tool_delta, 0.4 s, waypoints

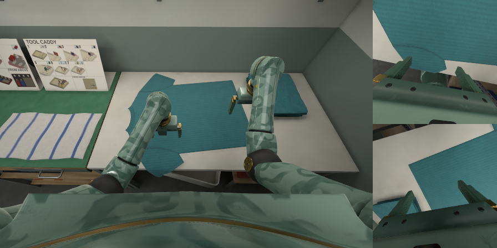R 246 514 383, 0 100 0, -100 0 0, 110. L -92 590 308, 0 100 -1, 100 0 0, 110. Base. Head 0 58. Camera 1535, 0 85 53, 100 0 0

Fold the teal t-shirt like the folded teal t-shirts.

R504503497500499500500 L497498499500501500500 B454535495
